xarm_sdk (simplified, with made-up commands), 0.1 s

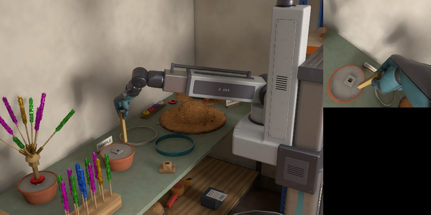R 603 325 996, -1 0 -100, 100 -9 -1, 0, tips 15 40 122, 16 67 123, 7 33 75, -8 29 67, -17 31 59. Base. Camera -449 1475 1696, 54 -74 -40, -82 -57 -5
arm.set_servo_cartesian([603.1, 324.9, 996.4, -179.7, 0.1, 84.9])
arm.set_gripper_position(0)
arm.move_thumb(15.4, 39.6, 122.2)
arm.move_index(15.5, 66.5, 122.7)
arm.move_middle(6.7, 33.4, 75.3)
arm.move_ring(-7.7, 29.0, 67.3)
arm.move_little(-16.6, 30.8, 59.5)
base.move(0.0, 0.0, 0.0)

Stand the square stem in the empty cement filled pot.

arm.set_servo_cartesian([609.8, 342.9, 994.3, -179.8, -0.3, 89.4])
arm.set_gripper_position(1)
arm.move_thumb(15.5, 47.4, 119.5)
arm.move_index(15.6, 60.0, 121.6)
arm.move_middle(6.8, 32.7, 75.6)
arm.move_ring(-8.1, 29.0, 65.3)
arm.move_little(-16.5, 31.2, 60.0)
base.move(0.0, -0.1, 0.0)
